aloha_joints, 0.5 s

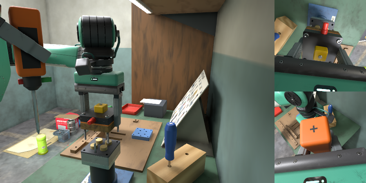R joints 120 74 -98 127 -84 51 -163, 536 -242 374, 59 52 -62, 66 -75 0, 42. L joints 86 -4 -74 69 80 -103 -31, 611 -131 208, 0 0 -100, -98 20 0, 76. Torso joints 641. Base. Camera 736 -549 387, -8 97 -24, 100 8 1
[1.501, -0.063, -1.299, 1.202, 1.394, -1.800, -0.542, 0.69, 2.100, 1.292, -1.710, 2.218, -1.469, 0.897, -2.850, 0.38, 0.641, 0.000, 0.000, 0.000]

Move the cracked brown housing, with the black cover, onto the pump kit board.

[1.537, 0.149, -1.340, 1.334, 1.475, -1.786, -0.610, 0.60, 2.107, 1.290, -1.704, 2.214, -1.458, 0.905, -2.854, 0.29, 0.637, 0.000, 0.000, 0.000]
